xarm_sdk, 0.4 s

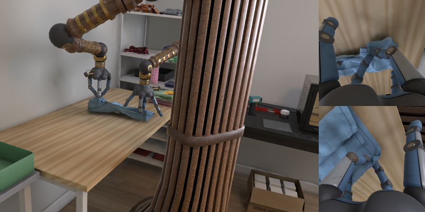R 405 49 839, 0 0 -100, -71 70 0, 0, tips 0 -10 176, 123 0 175, -1 9 176, -116 0 177. L 585 259 912, 0 0 -100, 37 93 0, 0, tips 0 11 177, 115 0 177, 0 -7 174, -116 0 177. Base. Camera -981 888 1427, 78 -54 -32, -54 -83 9
right.set_servo_cartesian([404.9, 48.5, 839.5, 179.9, 0.0, -134.7])
right.set_gripper_position(0)
right.move_thumb(0.0, -10.0, 175.8)
right.move_index(122.5, 0.0, 175.0)
right.move_middle(-0.8, 9.2, 175.5)
right.move_ring(-115.8, -0.1, 176.8)
left.set_servo_cartesian([584.5, 258.9, 912.2, -180.0, 0.1, 158.4])
left.set_gripper_position(0)
left.move_thumb(0.0, 11.3, 176.8)
left.move_index(115.4, 0.0, 177.0)
left.move_middle(-0.2, -6.8, 174.0)
left.move_ring(-115.7, 0.0, 177.2)
base.move(0.0, 0.0, 0.0)

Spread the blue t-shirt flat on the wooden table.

right.set_servo_cartesian([404.6, 44.9, 840.0, 179.8, -0.1, -140.7])
right.move_thumb(0.0, 6.1, 164.7)
right.move_index(129.1, 0.0, 170.4)
right.move_middle(-0.4, -16.0, 157.4)
right.move_ring(-115.5, 0.1, 176.9)
left.set_servo_cartesian([602.3, 244.6, 926.6, -180.3, 0.1, 157.1])
left.move_thumb(0.0, -6.3, 165.2)
left.move_index(115.8, 0.0, 177.0)
left.move_middle(0.2, 16.0, 157.5)
left.move_ring(-115.7, 0.0, 177.1)
